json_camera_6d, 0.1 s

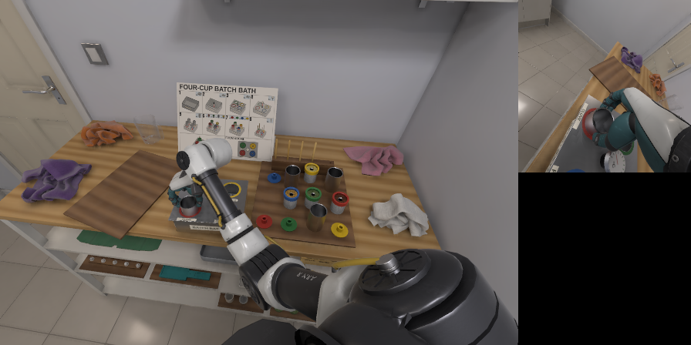R -218 93 739, 0 72 69, -99 -8 9, 47, tips 15 16 125, 24 78 126, 7 78 125, -10 42 56, -22 41 51. Base. Head -37 45. Camera 695, 0 -71 -70
{"arm": {"position": [-0.218, 0.093, 0.739], "rotation": [-0.125, 0.689, -0.714, -0.992, -0.084, 0.093], "gripper": 0.047, "thumb": [0.015, 0.016, 0.125], "index": [0.024, 0.078, 0.126], "middle": [0.007, 0.078, 0.125], "ring": [-0.010, 0.042, 0.056], "little": [-0.022, 0.041, 0.051]}, "base": [0.000, 0.000, 0.000], "head": [-0.648, 0.779]}

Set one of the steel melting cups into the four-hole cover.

{"arm": {"position": [-0.217, 0.102, 0.747], "rotation": [-0.129, 0.688, -0.714, -0.992, -0.087, 0.095], "gripper": 0.032, "thumb": [0.016, 0.037, 0.121], "index": [0.023, 0.067, 0.124], "middle": [0.006, 0.068, 0.123], "ring": [-0.010, 0.042, 0.056], "little": [-0.021, 0.040, 0.052]}, "base": [0.000, 0.000, 0.000], "head": [-0.647, 0.779]}
